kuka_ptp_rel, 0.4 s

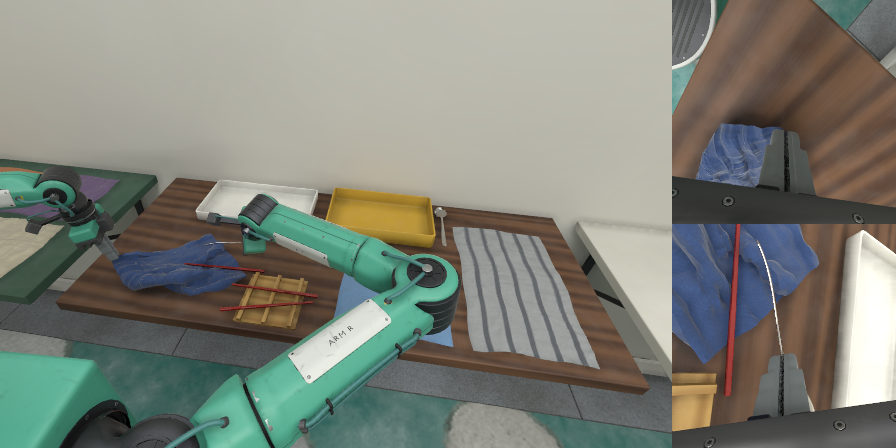R joints 102 52 -101 114 -102 52 -43, 629 -163 88, 48 37 -79, 78 22 58, 2. L joints 106 45 -103 110 -79 75 -3, 555 164 72, 6 -16 -99, 92 40 -1, 2. Torso joints 472. Base. Camera -41 -431 698, 78 4 -62, 8 -100 4

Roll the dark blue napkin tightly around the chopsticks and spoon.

R: PTP_REL {A1 2.73, A2 -3.52, A3 -1.53, A4 -10.19, A5 14.33, A6 9.35, A7 -7.76}
R: GRIP(0.0)
L: PTP_REL {A1 0.49, A2 -0.06, A3 -0.44, A4 0.00, A5 0.30, A6 -0.21, A7 -0.06}
L: GRIP(0.1)
SET_torso({t1 -1.1})
